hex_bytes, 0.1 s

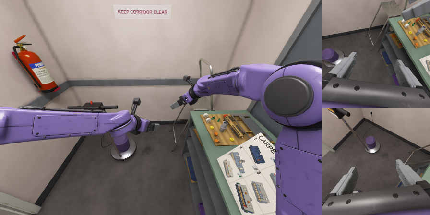R 100 362 535, -50 74 44, 66 0 75, 94. L -66 388 389, 33 67 66, 90 0 -44, 94. Base. Head -9 37. Camera 726, 0 60 80, 100 0 0

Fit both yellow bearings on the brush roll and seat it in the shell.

80080080080080080000080080080080080080000099A7F9777800800
